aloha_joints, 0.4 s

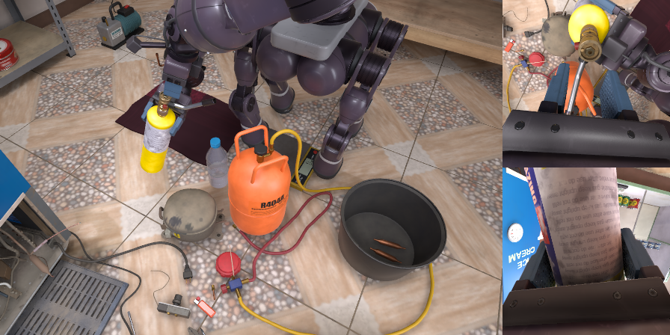R joints 27 34 -22 107 -54 -36 61, 589 -239 452, 90 0 -43, -16 92 -34, 75. L joints 136 24 -111 103 62 -43 -123, 571 -170 599, 6 -34 -94, -92 -39 8, 40. Torso joints 5. Camera 1067 311 1109, -55 -30 -78, -49 87 2
[2.374, 0.417, -1.945, 1.792, 1.076, -0.755, -2.152, 0.43, 0.477, 0.590, -0.390, 1.862, -0.943, -0.620, 1.056, 0.79, 0.005]

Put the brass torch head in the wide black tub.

[2.324, 0.529, -2.025, 1.931, 0.886, -0.736, -2.151, 0.43, 0.474, 0.590, -0.390, 1.868, -0.947, -0.624, 1.052, 0.64, 0.006]
